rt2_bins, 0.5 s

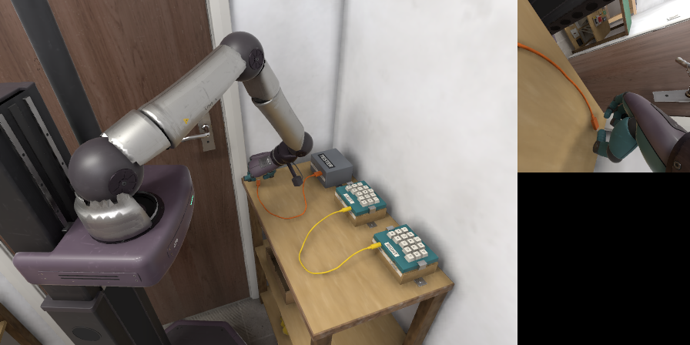R 262 460 825, -16 53 -83, -96 -29 0, 13, tips 17 27 106, 17 66 108, 6 43 74, -10 40 66, -22 39 60. Base. Camera 370 -412 1508, -10 80 -60, 100 7 -7

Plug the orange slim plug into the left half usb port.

0 128 127 127 127 128 129 221 128 128 128 128 128 128 128 128 128 128 128 128 128 128 128 128 128 128
